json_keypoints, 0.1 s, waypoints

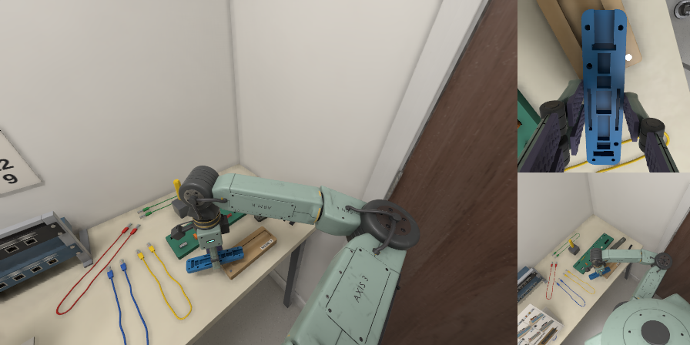R 571 -2 72, 0 1 -100, -100 1 0, 37. Base. Camera 240 -27 566, 79 -25 -57, -30 -95 0
{"arm": {"points": [571.5, -3.3, 192.3, 599.8, -2.6, 72.2, 543.0, -1.9, 72.3]}, "base": [0.0, 0.0, 0.000]}

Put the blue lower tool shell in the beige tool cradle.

{"arm": {"points": [603.8, -107.6, 185.1, 613.3, -102.5, 65.1, 594.9, -110.2, 65.0]}, "base": [0.3, 0.2, -0.001]}
